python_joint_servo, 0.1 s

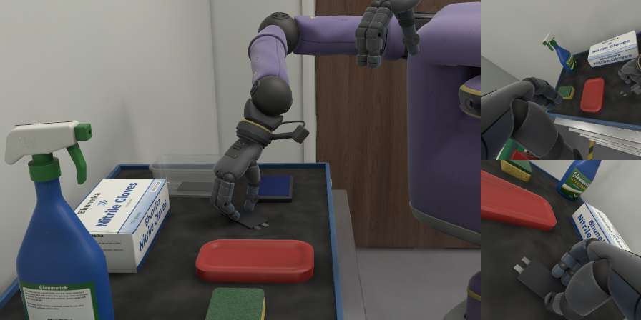R joints 103 43 -108 95 61 -56 65, 601 -234 978, -2 0 -100, 100 -1 -2, 22, tips 17 21 105, 26 59 106, 7 59 106. L joints 123 8 -80 90 81 -99 81, 468 -28 1248, 0 0 -100, -100 0 0, 83, tips 17 11 104, 26 -92 107, 7 -92 107. Torso joints 351. Camera 1153 491 1391, -57 -75 -34, -78 62 -5
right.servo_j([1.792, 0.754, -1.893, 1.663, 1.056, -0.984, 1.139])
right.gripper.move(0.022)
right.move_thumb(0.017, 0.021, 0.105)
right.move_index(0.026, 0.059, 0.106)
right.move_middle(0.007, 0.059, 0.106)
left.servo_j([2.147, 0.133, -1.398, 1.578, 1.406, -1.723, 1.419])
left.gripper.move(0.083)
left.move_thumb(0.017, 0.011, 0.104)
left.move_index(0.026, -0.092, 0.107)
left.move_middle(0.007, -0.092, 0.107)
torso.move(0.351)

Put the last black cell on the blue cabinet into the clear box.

right.servo_j([1.838, 0.772, -1.880, 1.675, 1.107, -1.010, 1.037])
right.gripper.move(0.008)
right.move_thumb(0.018, 0.030, 0.103)
right.move_index(0.026, 0.053, 0.104)
right.move_middle(0.007, 0.057, 0.106)
left.servo_j([2.148, 0.133, -1.397, 1.580, 1.406, -1.723, 1.420])
